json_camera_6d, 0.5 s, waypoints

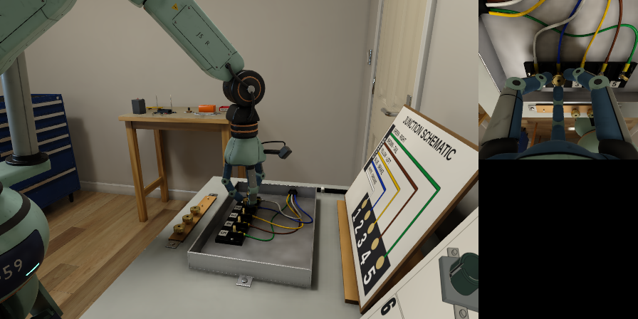R 16 89 710, 3 95 31, -71 24 -66, 21, tips 0 -19 146, 21 6 147, -12 7 144. Base. Camera 343, -3 -95 -31
{"arm": {"position": [0.016, 0.089, 0.710], "rotation": [0.706, 0.202, -0.679, -0.708, 0.242, -0.664], "gripper": 0.021, "thumb": [0.000, -0.019, 0.146], "index": [0.021, 0.006, 0.147], "middle": [-0.012, 0.007, 0.144]}, "base": [0.000, 0.000, 0.000]}

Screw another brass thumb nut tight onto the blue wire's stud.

{"arm": {"position": [0.014, 0.073, 0.704], "rotation": [0.739, 0.191, -0.647, -0.673, 0.252, -0.695], "gripper": 0.037, "thumb": [0.000, -0.028, 0.147], "index": [0.024, 0.013, 0.147], "middle": [-0.024, 0.013, 0.147]}, "base": [0.000, 0.000, 0.000]}
